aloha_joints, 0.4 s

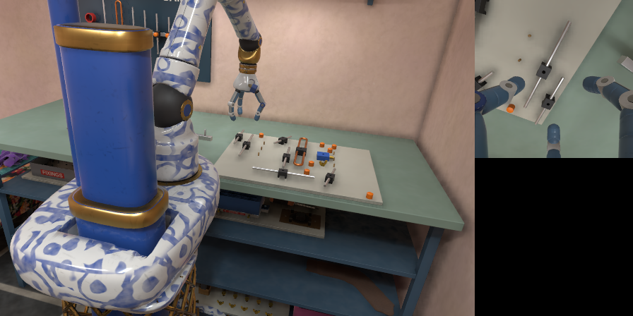R joints 14 23 2 106 1 52 -100, 485 -86 140, -2 2 -100, 3 100 2, 80, tips 0 -48 147, 41 24 146, -42 24 147. Torso joints 532. Base. Camera -656 -336 500, 89 20 -41, 25 -97 6
[0.239, 0.403, 0.033, 1.851, 0.010, 0.911, -1.752, 0.56, 0.000, -0.048, 0.147, 0.041, 0.024, 0.146, -0.042, 0.024, 0.147, 0.532, 0.000, 0.000, 0.000]

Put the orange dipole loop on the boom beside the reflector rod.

[0.460, 0.600, 0.001, 1.662, 0.008, 0.894, -2.016, 0.56, 0.000, -0.048, 0.146, 0.042, 0.024, 0.146, -0.042, 0.024, 0.147, 0.532, 0.000, 0.000, 0.000]
